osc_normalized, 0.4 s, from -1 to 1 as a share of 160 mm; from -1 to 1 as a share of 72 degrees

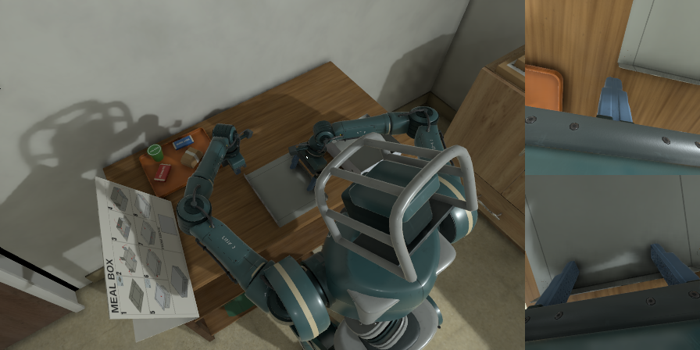R 444 -77 15, 0 38 -93, 100 0 0, 100. L 572 116 52, 0 -5 -100, -100 -1 0, 0. Base. Camera -115 317 1075, 51 -22 -83, -50 -86 -8

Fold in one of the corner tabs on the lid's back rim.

[0.000, 0.000, 0.000, 0.001, 0.001, 0.002, -0.83, 0.000, -0.018, -0.142, -0.001, 0.003, 0.004, 1.00, 0.000, 0.000, 0.000]
